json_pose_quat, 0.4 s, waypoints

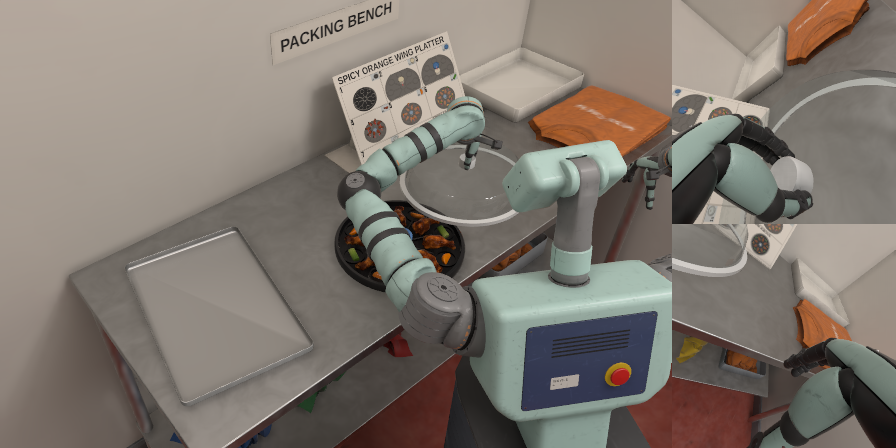R 423 -332 141, 0 0 -100, 100 0 0, 81, tips 13 -10 103, 18 89 104, 3 90 105. L 611 3 136, 1 0 -100, -87 49 -1, 32, tips 12 -17 104, 18 -60 105, 3 -63 105. Base. Camera -563 505 1024, 74 -11 -66, -15 -99 -1
{"right": {"position": [0.423, -0.332, 0.141], "rotation": [0.003, -0.708, -0.707, 0.000], "gripper": 0.081, "thumb": [0.013, -0.010, 0.103], "index": [0.018, 0.089, 0.104], "middle": [0.003, 0.090, 0.105]}, "left": {"position": [0.611, 0.003, 0.136], "rotation": [0.007, -0.505, 0.863, -0.003], "gripper": 0.032, "thumb": [0.012, -0.017, 0.104], "index": [0.018, -0.060, 0.105], "middle": [0.003, -0.063, 0.105]}, "base": [0.000, 0.000, 0.000]}

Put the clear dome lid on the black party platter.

{"right": {"position": [0.423, -0.332, 0.142], "rotation": [0.001, -0.708, -0.706, 0.001]}, "left": {"position": [0.518, 0.138, 0.136], "rotation": [0.002, -0.505, 0.863, 0.002], "gripper": 0.017, "thumb": [0.015, -0.043, 0.096], "index": [0.017, -0.045, 0.101], "middle": [0.003, -0.052, 0.103]}}
